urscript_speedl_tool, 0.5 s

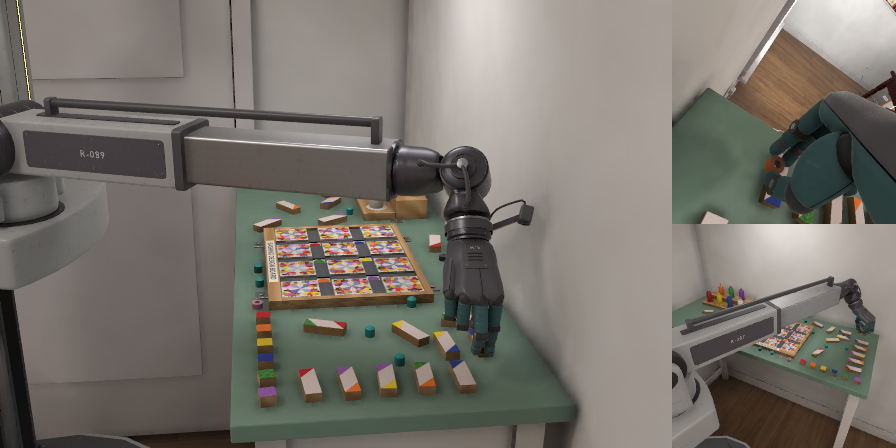R 198 501 934, 0 100 0, 0 0 -100, 14, tips 15 33 122, 24 63 123, 6 60 123, -8 29 69, -17 31 60. Base. Camera 557, 0 34 94, 100 0 0

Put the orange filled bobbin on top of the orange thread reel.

speedl(in_tool([-0.013, -0.229, -0.042, 0.00, 0.01, -0.39]), a=5)
rq_move(224)
set_thumb([0.000, -0.003, 0.000])
set_index([-0.001, 0.002, -0.001])
set_middle([0.000, 0.002, 0.000])
set_ring([-0.001, 0.003, 0.010])
set_little([-0.001, 0.000, 0.007])
set_base([0.000, 0.000, 0.000])
